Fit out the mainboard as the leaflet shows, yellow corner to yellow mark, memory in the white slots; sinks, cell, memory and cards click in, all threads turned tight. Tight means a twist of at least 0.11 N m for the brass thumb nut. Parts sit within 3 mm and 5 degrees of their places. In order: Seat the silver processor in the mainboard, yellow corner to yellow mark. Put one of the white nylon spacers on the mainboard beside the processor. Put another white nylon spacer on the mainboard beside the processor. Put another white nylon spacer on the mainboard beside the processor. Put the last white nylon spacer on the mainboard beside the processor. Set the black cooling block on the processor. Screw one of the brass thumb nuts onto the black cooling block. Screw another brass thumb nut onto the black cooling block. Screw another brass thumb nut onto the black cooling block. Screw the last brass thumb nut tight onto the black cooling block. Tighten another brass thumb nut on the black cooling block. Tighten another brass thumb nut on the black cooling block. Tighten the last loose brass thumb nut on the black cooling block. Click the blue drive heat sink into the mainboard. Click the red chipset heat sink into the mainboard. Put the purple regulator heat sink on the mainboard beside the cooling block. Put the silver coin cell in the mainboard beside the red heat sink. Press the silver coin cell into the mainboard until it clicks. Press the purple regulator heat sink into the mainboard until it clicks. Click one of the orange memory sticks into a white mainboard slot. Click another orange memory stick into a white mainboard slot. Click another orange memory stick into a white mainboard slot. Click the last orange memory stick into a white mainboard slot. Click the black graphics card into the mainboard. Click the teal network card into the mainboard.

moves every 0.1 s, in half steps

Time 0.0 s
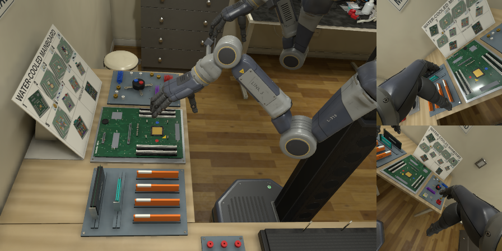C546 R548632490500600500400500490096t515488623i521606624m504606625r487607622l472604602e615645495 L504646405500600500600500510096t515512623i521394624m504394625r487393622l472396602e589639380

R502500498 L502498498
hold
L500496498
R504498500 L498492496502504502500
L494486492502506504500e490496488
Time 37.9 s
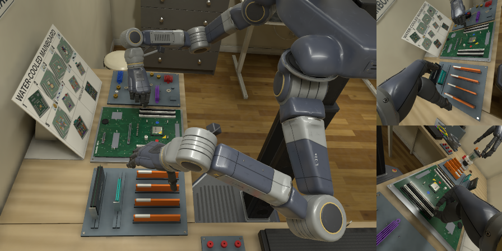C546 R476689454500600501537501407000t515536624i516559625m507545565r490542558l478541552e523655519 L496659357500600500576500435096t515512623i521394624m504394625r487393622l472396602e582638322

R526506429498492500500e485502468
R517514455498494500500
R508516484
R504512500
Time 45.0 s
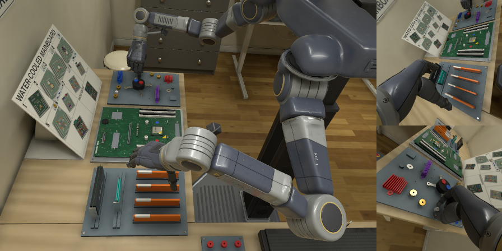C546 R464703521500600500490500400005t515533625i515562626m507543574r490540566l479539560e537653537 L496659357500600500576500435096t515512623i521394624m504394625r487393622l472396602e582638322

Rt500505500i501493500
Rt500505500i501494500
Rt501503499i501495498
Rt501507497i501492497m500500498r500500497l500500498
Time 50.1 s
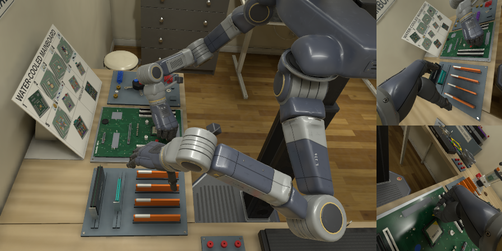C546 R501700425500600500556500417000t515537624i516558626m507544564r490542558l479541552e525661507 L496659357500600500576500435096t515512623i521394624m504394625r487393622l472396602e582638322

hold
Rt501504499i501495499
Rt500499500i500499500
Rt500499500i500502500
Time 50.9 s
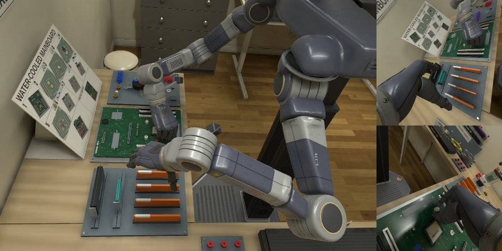C546 R501700425500600500556500417009t515530625i515563626m507545566r490542559l478541553e525661507 L496659357500600500576500435096t515512623i521394624m504394625r487393622l472396602e582638322

Ri499507499m499501504l501497503
Rt499496499m499499507r500500504l501498503
Ri500501500m500498505l500499503
R502492502t499497500i500498501m500499504r500500502l500500502
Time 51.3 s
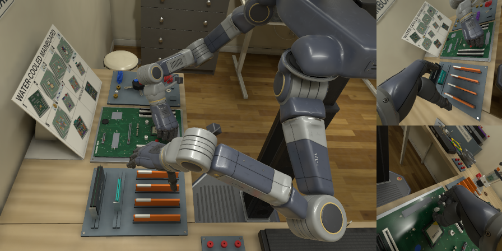C546 R501700425500600500556500417013t515528624i515568625m506543573r490541564l479538557e525661507 L496659357500600500576500435096t515512623i521394624m504394625r487393622l472396602e582638322

R500480502r500500502l500500502
R498466504r500499502l500501502
R496458508t500507499i501494498m500500499r500499500l500501501
R481462525500512500500t500503500i500499499m500500501r500499501l500500501
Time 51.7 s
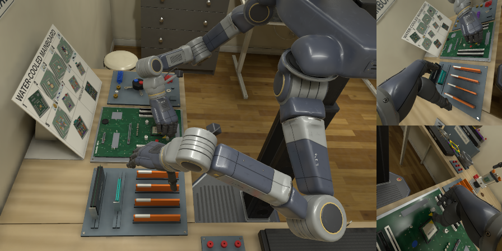C546 R498691427500600500553500415009t515530624i515563625m506544573r490540565l479539559e524659508 L496659357500600500576500435096t515512623i521394624m504394625r487393622l472396602e582638322

R456476551500534500500m500500501e511500534
R440490570500548500500
R432498578500550500500
R430500578500550500500
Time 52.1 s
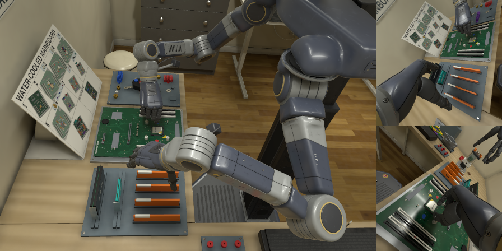C546 R486690441500600500523500403011t515529624i515565625m506544574r491540566l479539560e529661515 L496659357500600500576500435096t515512623i521394624m504394625r487393622l472396602e582638322

R428500578500550500500
R428500578500550500500
R430500578502550500500
R430498576502552502500e509496522
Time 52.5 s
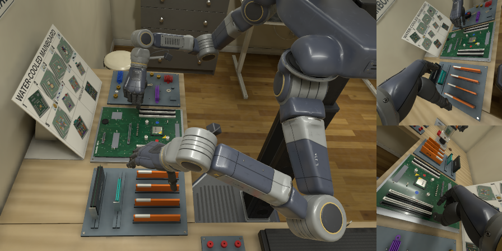C546 R470691458501600500484500401011t515529624i515565625m506544574r491540566l479539560e533662519 L496659357500600500576500435096t515512623i521394624m504394625r487393622l472396602e582638322

R430498578500552502500
R430498578500550500500
R430500578500550500500
R430500576502550502500
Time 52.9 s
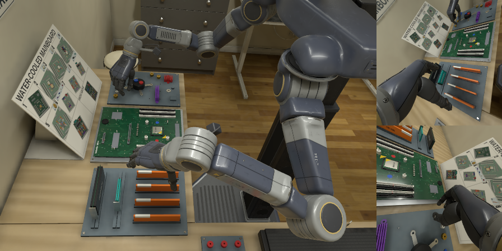C546 R454691475501600499448500415011t515529624i515565625m506544574r491540566l479539560e534661523 L496659357500600500576500435096t515512623i521394624m504394625r487393622l472396602e582638322

R432500574502550502500
R446508560500540502500
R471524535500522502500
R488530514
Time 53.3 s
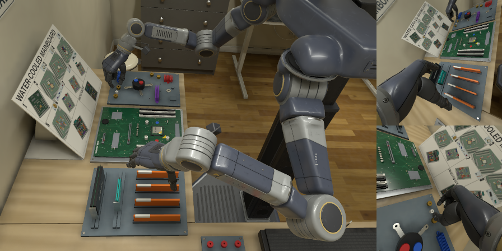C546 R444694486500600500429500430011t515529624i515565625m506544574r491540566l479539560e533660524 L496659357500600500576500435096t515512623i521394624m504394625r487393622l472396602e582638322

R498526502500502500500
R502516500
R502506500
hold
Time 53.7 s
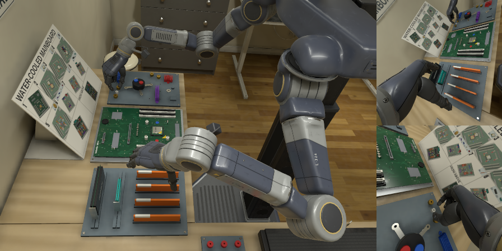C546 R443697486500600500428500430011t515529624i515565625m506544574r491540566l479539560e534661523 L496659357500600500576500435096t515512623i521394624m504394625r487393622l472396602e582638322

hold
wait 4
R502512500
R502524500502500502500
R504526500
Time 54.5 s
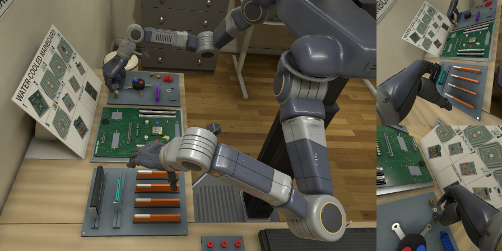C546 R443700486500600500428500430011t515529624i515565625m506544574r491540566l479539560e534661522 L496659357500600500576500435096t515512623i521394624m504394625r487393622l472396602e582638322

R502518502
R502510502
hold
R502500500
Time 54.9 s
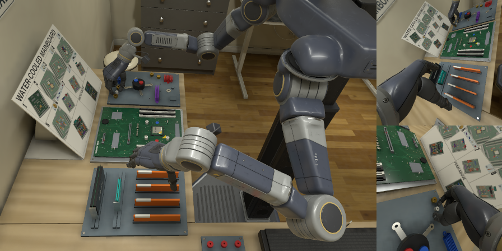C546 R443703486500600500428500430011t515529624i515565625m506544574r491540566l479539560e535662522 L496659357500600500576500435096t515512623i521394624m504394625r487393622l472396602e582638322

hold
Rt500503500i500498500
Rt500504500i500497500
hold
Rt500504500i500497500
Ri500497500
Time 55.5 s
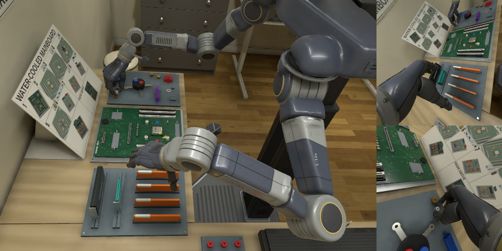C546 R443703486500600500428500430004t515534624i515562625m506544574r491540566l479539560e535662522 L496659357500600500576500435096t515512623i521394624m504394625r487393622l472396602e582638322

Rt500503500i500497500
Rt500504500i500496500
hold
Rt500501500i500499500
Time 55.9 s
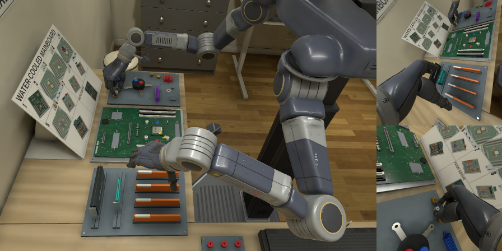C546 R443703486500600500428500430001t515536625i516560626m506544574r491540566l479539560e535662522 L496659357500600500576500435096t515512623i521394624m504394625r487393622l472396602e582638322

Rt501505498i501495498m500500498r500501498l500501498
Rt501506498i501494498m500500497r500500497l501500497
Rt501508498i501493498m500500497l501501497
Rm500500497r500500497l501501497
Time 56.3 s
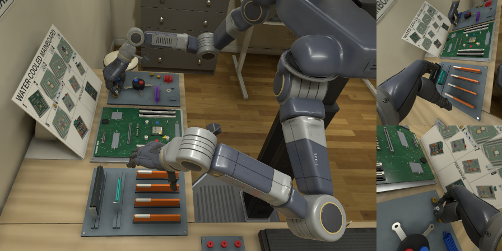C546 R443703486500600500428500430000t515537624i516559625m507544571r491540563l479540556e535662522 L496659357500600500576500435096t515512623i521394624m504394625r487393622l472396602e582638322

Rm500500497r500500497
Rm500500497l500500498
R502496500m500500497r499500497l500500498e496494506
R502486500
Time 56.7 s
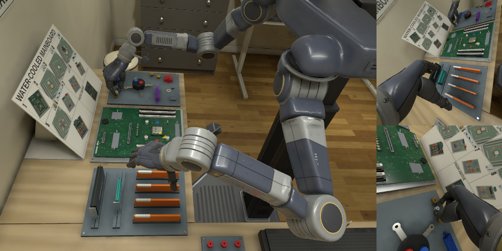C546 R443702486500600501428500430000t515537624i516559625m507544568r490540559l479540554e535662522 L496659357500600500576500435096t515512623i521394624m504394625r487393622l472396602e582638322

R502474502m500500497r500501498l500501498
R502460502
R504450500500498500500
R520454489500488500500m500500499r499502499
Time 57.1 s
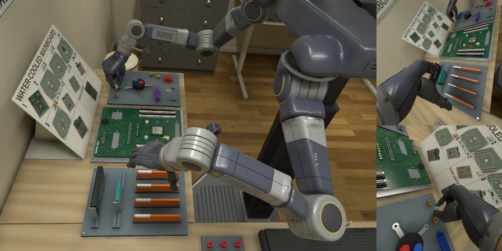C546 R444693485499600501430500429000t515537624i516559625m507544565r490541558l479541552e533660524 L496659357500600500576500435096t515512623i521394624m504394625r487393622l472396602e582638322

R539468473498476500500
R561482456498462498500
R576492444500452498500
R584498439500448500500
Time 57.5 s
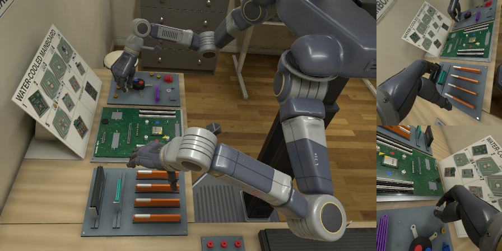C546 R458690475500600500454500411000t515537624i516559625m507544565r490542557l479541552e536661524 L496659357500600500576500435096t515512623i521394624m504394625r487393622l472396602e582638322

R586500439500448500500e514508498
R584498439500448498500
R584498439500448498500
R584498439500448498500
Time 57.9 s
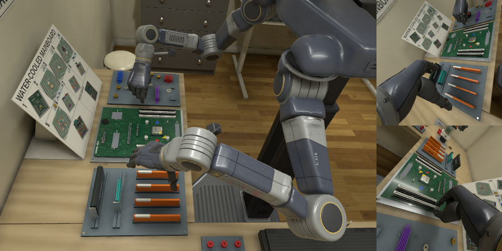C546 R476690461500600500492500400000t515537624i516559625m507544565r490542557l479541552e538663522 L496659357500600500576500435096t515512623i521394624m504394625r487393622l472396602e582638322

R584498439500448498500
R586498439498448498500
R582498442498450500500
R569504452500458500500
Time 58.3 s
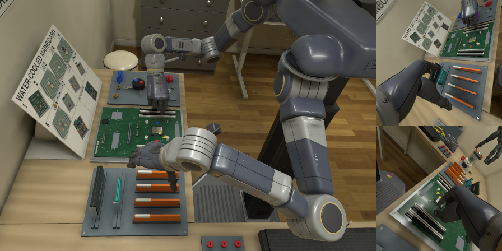C546 R494690448499600500530500405000t515537624i516559625m507544565r490542557l479541552e538665519 L496659357500600500576500435096t515512623i521394624m504394625r487393622l472396602e582638322

R553510464500468498500
R529514481500482498500e494498496
R510516496e500500502
hold
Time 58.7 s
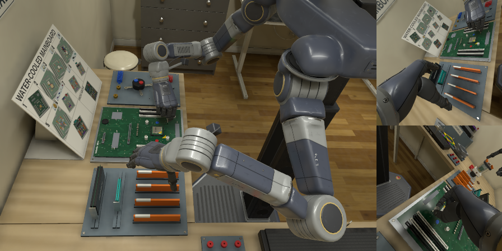C546 R499693444500600500541500409000t515537624i516559625m507544565r490542557l479541552e537665517 L496659357500600500576500435096t515512623i521394624m504394625r487393622l472396602e582638322

hold
hold
hold
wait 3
R500506502
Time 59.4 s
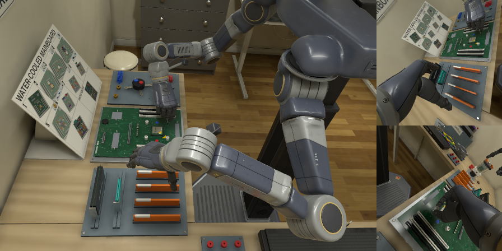C546 R499693444500600500541500409000t515537624i516559625m507544565r490542557l479541552e537665517 L496659357500600500576500435096t515512623i521394624m504394625r487393622l472396602e582638322

R498514502
R500518502
R502518502
R502522502
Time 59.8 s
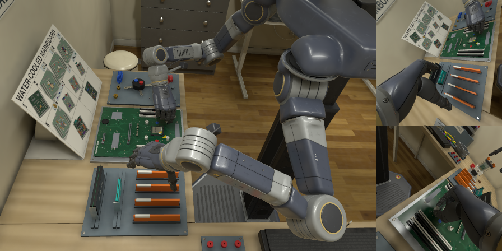C546 R499697444501600500541500409000t515537624i516559625m507544565r490542557l479541552e538666517 L496659357500600500576500435096t515512623i521394624m504394625r487393622l472396602e582638322

R502524502
R502516502
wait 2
Rt500503499i500497499
Rt501500500i500499500
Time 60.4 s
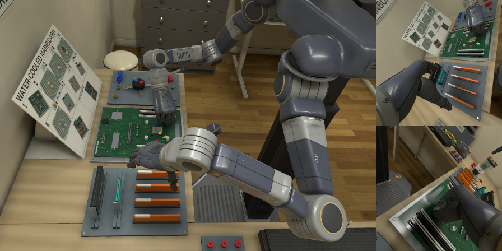C546 R499700445501600500541500409000t515537624i516559625m507544565r490542557l479541552e540666516 L496659357500600500576500435096t515512623i521394624m504394625r487393622l472396602e582638322

Rt500498500i500502500
Rt500497500i500503500
Rt500496500i500504500
Rt500493500i499506500m500500502r500500502l500500502
